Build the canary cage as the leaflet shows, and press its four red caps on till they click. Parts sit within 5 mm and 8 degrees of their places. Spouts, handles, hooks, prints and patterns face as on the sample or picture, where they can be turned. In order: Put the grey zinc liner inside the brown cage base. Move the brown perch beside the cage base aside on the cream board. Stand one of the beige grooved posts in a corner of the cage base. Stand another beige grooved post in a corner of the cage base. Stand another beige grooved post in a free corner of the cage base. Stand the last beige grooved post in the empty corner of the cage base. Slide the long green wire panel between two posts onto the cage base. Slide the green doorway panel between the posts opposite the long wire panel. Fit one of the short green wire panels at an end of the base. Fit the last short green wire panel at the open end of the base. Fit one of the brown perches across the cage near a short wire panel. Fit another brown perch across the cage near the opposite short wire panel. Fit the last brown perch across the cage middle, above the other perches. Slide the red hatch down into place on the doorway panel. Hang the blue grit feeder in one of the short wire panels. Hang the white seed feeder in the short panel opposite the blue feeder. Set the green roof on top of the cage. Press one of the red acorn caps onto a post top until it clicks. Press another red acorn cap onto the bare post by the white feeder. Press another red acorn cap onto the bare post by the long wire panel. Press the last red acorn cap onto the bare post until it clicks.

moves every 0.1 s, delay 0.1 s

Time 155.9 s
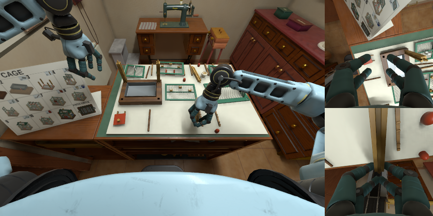C557 R539612306477591466595514471013t518486630i519516630m481506630r481495630e614556280 L432570338481598508524497597034t519525631i519475631m481475631r481525631e391532279 E500557

R453464561490530527500t500522489i500465479m500467475r500533475 L479527512518515534500
R450465559489530528500t500525486i500462474m500464470r500536470 L485525511518518533500
R449465555487530529500t500527484i500459470m500461466r500539465 L494522510519521531500
R447466551485529530500t500528483i500458468m500460464r500540463 L502520509519523529500
R447467545482528530500 L511518507519526527500
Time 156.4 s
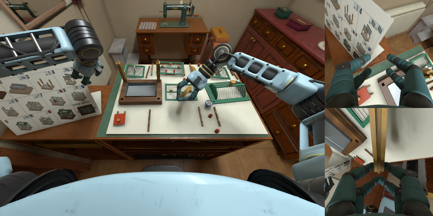C557 R520597330435571472566536434012t518487629i519515630m481505630r481496630e607559287 L423580344445575537546490588034t519525631i519475631m481475631r481525631e390534279 E500557

R446468540481526531500 L519517504519527525500
R446469535479524532500 L528516500519530523500e507505510
R445470529479522533500 L536515497518531520500
R446470522478520533500 L544514492518533518500
R447472516477518534500 L551514487518534515500
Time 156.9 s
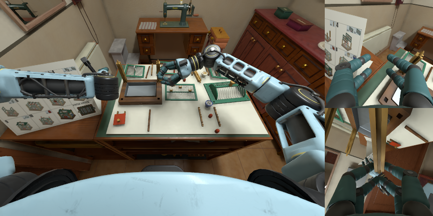C557 R498584347406531486524534409012t518487629i519515630m481505630r481496630e596568293 L430586347446541573578492562034t519525631i519475631m481475631r481525631e392537283 E500557

R449473509477515534500 L557514481518535513500e515514519
R453476503478513533500 L561513477517536510500e513524516
R462481499482510527500 L563512474517536507500e508535511
R471486496486507521500e480525493 L561510474515534505500e503539505
R481491495491504514500e482520494 L551507483513527503500e501534501
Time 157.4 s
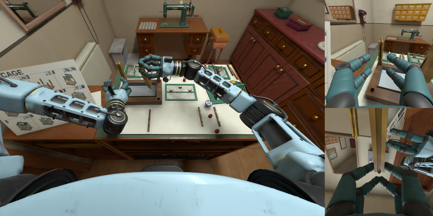C557 R479573352401487503496509401012t518487629i519515630m481505630r481496630e584583292 L453592341482513597598498519034t519525631i519475631m481475631r481525631e398544289 E500557

R488494495494502510500 L538503494509520502500e500520501
R493496496t500523488i500463475m500465472r500535471 L525501502506513501500
R496498497498501503500t500518492i500470482m500471480r500529479 L515500505504508500500
Rt500512496i500477489m500479487r500522487 L509500504502505500500
Rt500511496i500478490m500480488r500521488 L505500502
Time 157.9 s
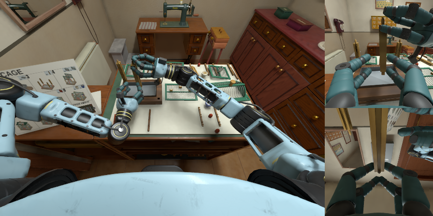C557 R473570351404474508492499400012t518487629i519515630m481505630r481496630e579588291 L468593338509501600600500491034t519525631i519475631m481475631r481525631e399552290 E500557

Rt500512495r500521487
hold
R501499499
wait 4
L501499499
R501498499
hold
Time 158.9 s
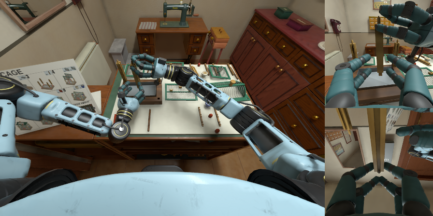C557 R473569351404473509491499400013t518486630i519515630m481505630r481495630e579588291 L470593339511501599599500489034t519525631i519475631m481475631r481525631e399552291 E500557

hold
hold
L502499506501500498500
L504499513501499497500
L505499519501499497500
L505499521501499497500
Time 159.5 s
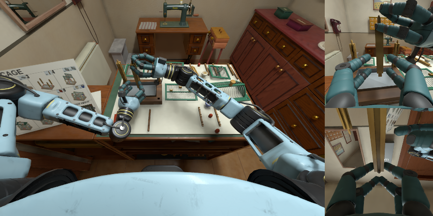C557 R473569351404473509491499400013t518486630i519515630m481505630r481495630e580588291 L470593340511500599599499489034t519525631i519475631m481475631r481525631e400552291 E500557

L504499520
L503499518t500496500i500505500m500505500r500495500
L502499514500500499500
L502499509t500496500i500505500m500505500
Lt500496500i500505500m500505500r500495500
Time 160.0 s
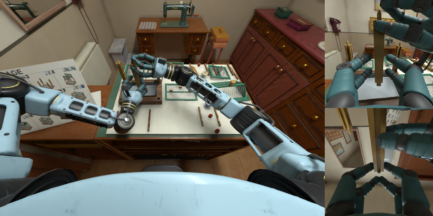C557 R473569351404473509491499400013t518486630i519515630m481505630r481495630e580588291 L471593348510499600599496490028t519522631i519478631m481478631r481522631e402552293 E500557

L501499501t500496500i500505500m500505500r500495500
Lt500496500i500505500m500505500
Lt500496500i500505500m500505500r500495500
Lt500496500i500501500m500505500r500500501
Lt500495499i500509497m500509497r500491497
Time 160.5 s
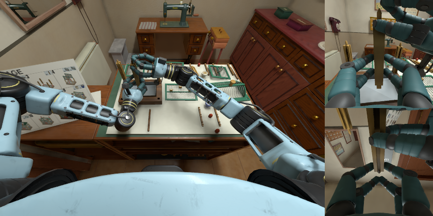C557 R473569351404473509491499400013t518486630i519515630m481505630r481495630e580588291 L472593350510499600599496490017t519517631i519484631m481484632r481517631e402552293 E500557

Lt500483492i500528486m500528485r500472486
Lt500472483i500541471m500541470r500458470
Rt501513495i499479490 Lt500470481i500544466m500544465r500456465
Ri499479490 Lr500457466
Ri499478490 Li500543466r500458467
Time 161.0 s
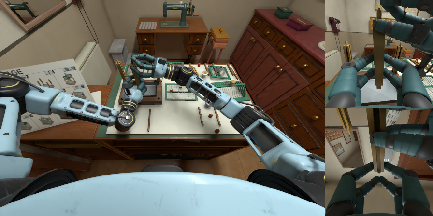C557 R473569351404473509491499400013t519486630i519515630m481505630r481495630e580588291 L472593350510499600599496490012t519514630i519486631m481486631r481514630e402552293 E500557

Ri499478490 Lt500472483
Rt500510497i499483493m500484492r500516491
R502500498t500503499i500494498m500494497r500506497
R503501498t500499500i500501500m500501500r500499500
R507502498t500497500i500503500m500503500r500497500
R512503498t500495500i500505500m500505500r500495500
R520505497t500488500i500511500m500516500r500483500
R527506496t500490500i500511500m500516500r500483500
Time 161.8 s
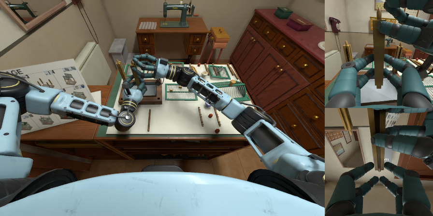C557 R476570350404473509491499400022t519481630i519520631m481510631r481491631e581588290 L472593350510499600599496490012t519514630i519486631m481486631r481514630e402552293 E500557

R533508496t500496500i500505500
R534508496i500499500
R526506496m500503500
Ri500498500
R506501498
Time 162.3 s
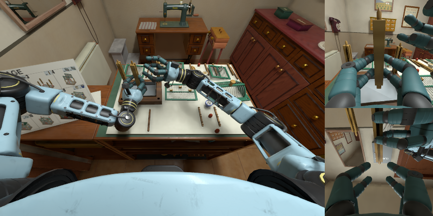C557 R487573349404474509491499400034t519475630i519525631m481524631r481475631e588589286 L472593350510499600599496490012t519514630i519486631m481486631r481514630e402552293 E500557

hold
hold
hold
R515495499 L490500496
R531493499 L478502494
R553494499501500495500 L463504490499498502500e466504470
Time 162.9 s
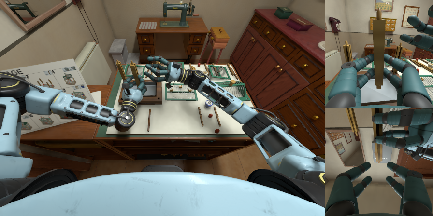C557 R488573349404473509491499400033t519475630i519525631m481525631r481475631e590589285 L471593349510499600599496490012t519514630i519486631m481486631r481514630e401552292 E500557

R569499499502500489500 L453507487497496504500e457509457
R581503499503499481500 L448511486494493508500e460508455
R587506499503499473500 L449515487492491511500e467507458
R589509500504498467500 L460518490493492510500e479507470
R590511500504498464500 L473518493495494508500e490508483
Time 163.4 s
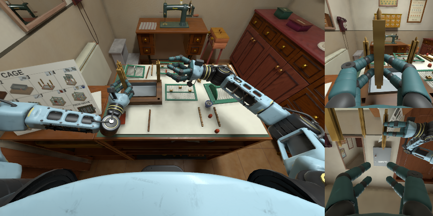C557 R514574349401490508491503400033t519475630i519525631m481525631r481475631e607580278 L454597346504505600600502496012t519514630i519486631m481486631r481514630e387555278 E500557

R590512501504497462500 L485515496497496505500e497508493
R590513501504497461500 L492511497498497503500e498504498
R590513501504496460500 L495506498
R589514500504495460500 L497503498
R588515500503494460500
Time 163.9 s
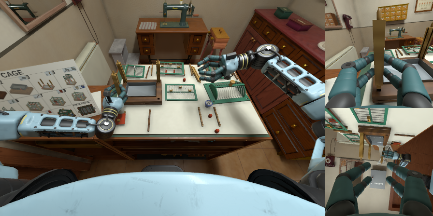C557 R549580350408538506498511401033t519475630i519525631m481525631r481475631e618563272 L446603344497510599600510502012t519514630i519486631m481486631r481514630e384557274 E500557

R587515500503494461500
R587516500502493462500
R587516499501494464500 Li500543465m500544464r500458468
R584517499500494470500
R579516499500496478500
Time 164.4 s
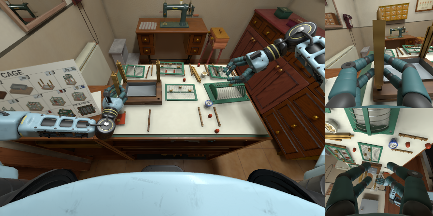C557 R584588350438578502513513402033t519475630i519525631m481525631r481475631e619555273 L446603344497510599599510502012t519514630i519486631m481486631r481514630e384557273 E500557

R568515499500497486500
R555512499
R536508498
hold
hold
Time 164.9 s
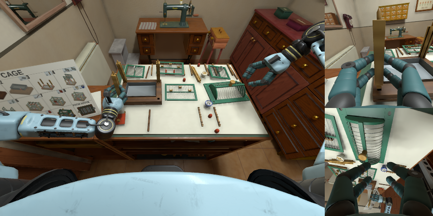C557 R610593350453588500519510402033t519475630i519525631m481525631r481475631e617553276 L446603344497510599599510502012t519514630i519486631m481486631r481514630e384557273 E500557

hold
R500499499
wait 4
R499499499
R498499499 L499500499
hold
hold
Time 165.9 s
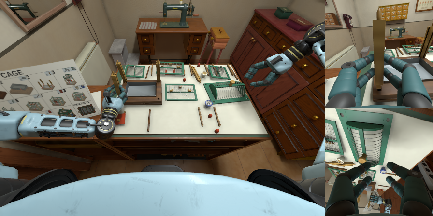C557 R612594350455589500519510402033t519475630i519525631m481525631r481475631e617553276 L446603344497510599599510502012t519514630i519486631m481486631r481514630e384557273 E500557

hold
L499500499t500473484
L499501499
L498503499
L498505499
L499506499500501500500
